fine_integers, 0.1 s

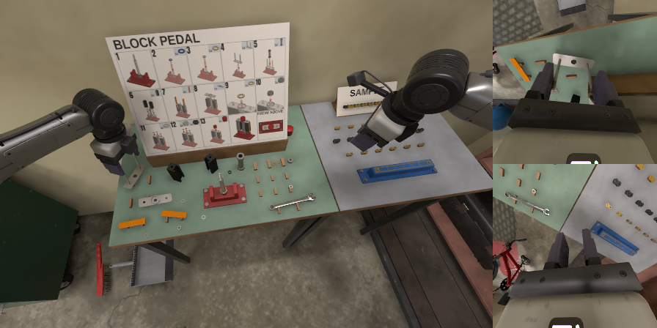R 482 -318 203, 13 12 -98, 67 -74 0, 26. L 583 283 82, -13 15 -98, 92 -35 -17, 65. Base. Head -8 60. Camera 226 -10 603, 49 -7 -87, -14 -99 0
48168,-31753,20304,-28638,-11001,-2543,2593,58280,28335,8198,-24332,-16601,362,6520,0,0,0,-1444,10492

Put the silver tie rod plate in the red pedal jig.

48167,-31752,20305,-28638,-11000,-2543,2593,58280,28336,10298,-24336,-16604,361,5943,1,5,1,-1439,10492
